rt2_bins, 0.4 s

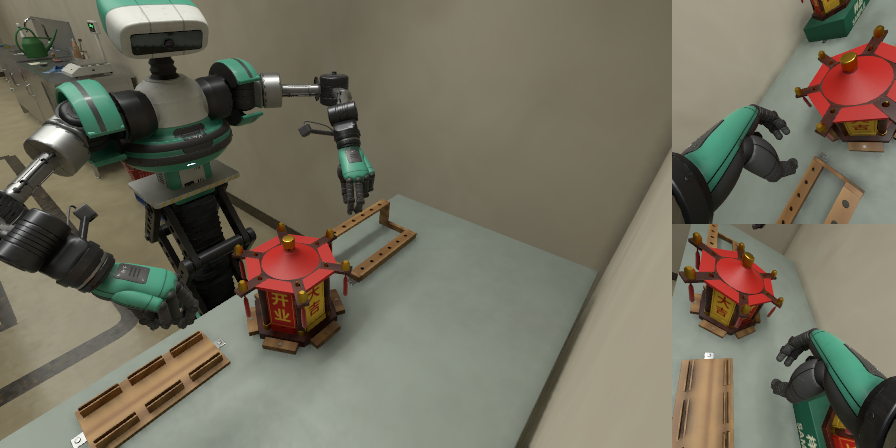R 543 -322 237, -1 2 -100, 56 83 1, 28, tips 15 25 124, 24 68 125, 6 68 125, -10 40 66, -21 40 60. L 522 158 241, 2 -3 -100, -86 51 -3, 40, tips 15 -20 124, 23 -75 125, 6 -74 125, -10 -40 66, -22 -39 60. Base. Camera 1020 -428 689, -57 61 -55, 74 68 -1

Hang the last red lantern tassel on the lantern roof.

0 128 128 128 128 128 128 180 128 128 128 128 128 128 128 128 128 128 128 128 128 128 128 136 177 129 131 129 76 149 128 128 128 128 128 128 128 128 128 128 128 128 128 128 128 128 128 128
